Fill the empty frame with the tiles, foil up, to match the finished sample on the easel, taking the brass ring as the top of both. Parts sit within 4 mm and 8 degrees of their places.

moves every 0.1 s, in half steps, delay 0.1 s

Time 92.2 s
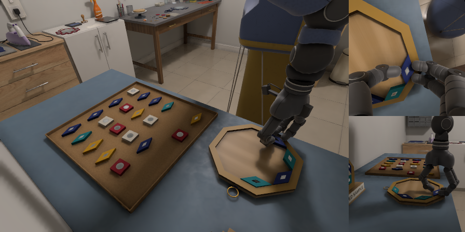C540 R572609350500600500586500551022t500476659i515520660m485521661e489470395

Ri500506500m500505500
hold
hold
hold
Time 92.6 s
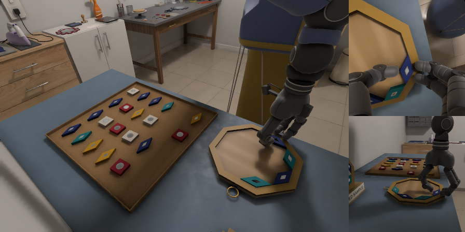C540 R572609350500600500586500551031t500472659i515525660m485526661e489470395

hold
R502494500
R502490500
R499484504500502500500
R492476507500506500500
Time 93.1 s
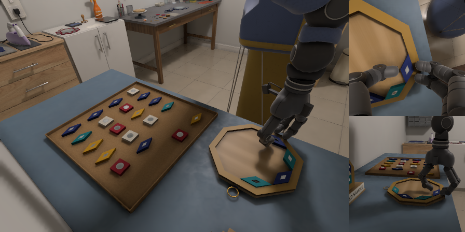C540 R572608350500600500586500551032t500472659i515526660m485527661e489469395

R478472516500512500500
R457474528500518500500
R438480542500526500500e444488553
R422484549500532500500
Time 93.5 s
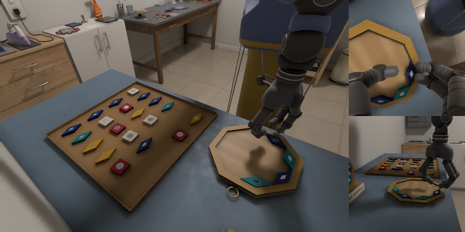C540 R567604353500600500590500544032t500472659i515526660m485527661e484467401

R415488554502536500500
R413492555502538500500
R413496553502538502500e428506581
R413498555500538502500e433502586
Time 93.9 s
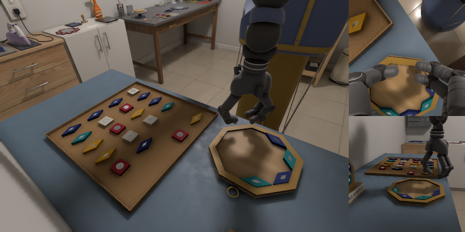C540 R547601365501600500599499516032t500472659i515526660m485527661e468466416

R415498556500538500500e436508589
R415500556502536500500e438512591
R413502555502536500500e441514594
R413504555502538502500e445514595
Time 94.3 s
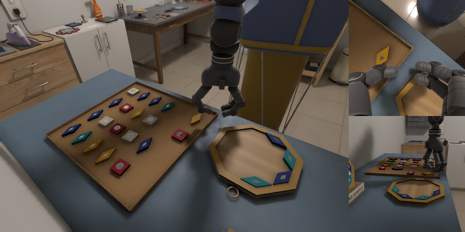C540 R528602376501600500599499489032t500472659i515526660m485527661e454467435

R415504554500538502500e449518597
R413506555502538502500e450522602
R413506555502536500500e455520605
R413508553500536500500e461522606
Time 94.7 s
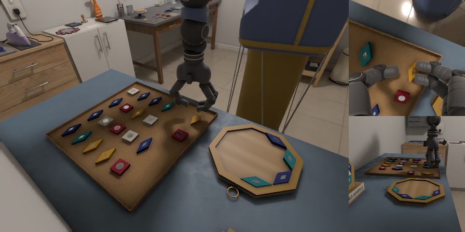C540 R509603388500600500593500462032t500472659i515526660m485527661e443470456

R420512550500536502500e467526597
R429516544502532502500e475524579
R445518535502524502500
R464516525500516502500
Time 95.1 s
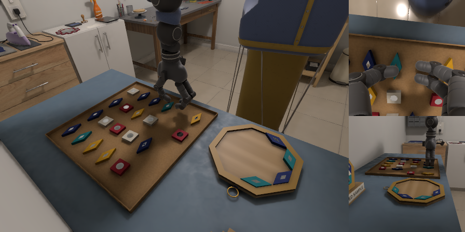C540 R492607398501600500581500441032t500472659i515526660m485527661e436475476

R480514516500510502500
R490512508
R497510503
R502506500e498518502
